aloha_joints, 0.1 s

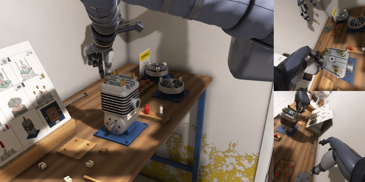R joints 107 57 -113 75 131 -60 -55, 601 -327 1092, 0 0 -100, 48 88 0, 96, tips 15 -12 123, 24 104 125, 7 106 125, -10 40 66, -21 39 59. L joints 110 25 -123 107 79 -28 34, 505 -2 1021, 0 0 -100, -56 83 0, 5, tips 16 -36 124, 24 -56 125, 6 -57 125, -10 -42 56, -22 -41 51. Torso joints 759. Base. Camera 175 841 1380, 24 -88 -42, -97 -25 -1
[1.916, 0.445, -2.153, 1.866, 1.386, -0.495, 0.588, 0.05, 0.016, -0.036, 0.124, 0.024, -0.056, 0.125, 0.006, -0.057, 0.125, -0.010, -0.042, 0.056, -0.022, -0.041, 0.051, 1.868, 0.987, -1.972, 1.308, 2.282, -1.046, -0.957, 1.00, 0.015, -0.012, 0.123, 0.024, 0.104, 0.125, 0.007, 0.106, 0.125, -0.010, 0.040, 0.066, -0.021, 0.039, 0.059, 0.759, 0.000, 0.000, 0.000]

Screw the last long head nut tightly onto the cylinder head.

[1.810, 0.494, -2.033, 1.776, 1.729, -0.550, -0.003, 0.00, 0.016, -0.046, 0.121, 0.022, -0.051, 0.123, 0.006, -0.050, 0.122, -0.011, -0.042, 0.056, -0.021, -0.041, 0.051, 1.869, 0.985, -1.973, 1.308, 2.281, -1.045, -0.954, 1.00, 0.015, -0.012, 0.123, 0.024, 0.105, 0.124, 0.007, 0.106, 0.125, -0.010, 0.040, 0.066, -0.021, 0.039, 0.059, 0.760, 0.000, 0.000, 0.000]
